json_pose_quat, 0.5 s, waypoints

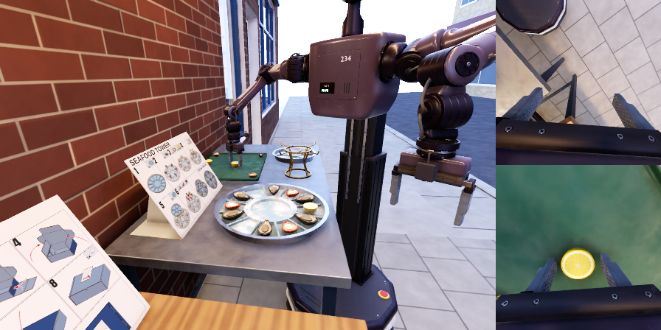R 181 -577 30, 0 0 -100, -4 100 0, 68. L 380 389 197, 0 0 -100, 0 100 0, 110. Base. Camera 974 535 482, -59 -74 -33, -77 63 -5
{"right": {"position": [0.181, -0.577, 0.030], "rotation": [0.001, -0.020, 1.000, -0.002], "gripper": 0.068}, "left": {"position": [0.380, 0.389, 0.197], "rotation": [0.001, 0.000, -1.000, 0.000], "gripper": 0.110}, "base": [0.000, 0.000, 0.000]}

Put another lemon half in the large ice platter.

{"right": {"gripper": 0.043}}
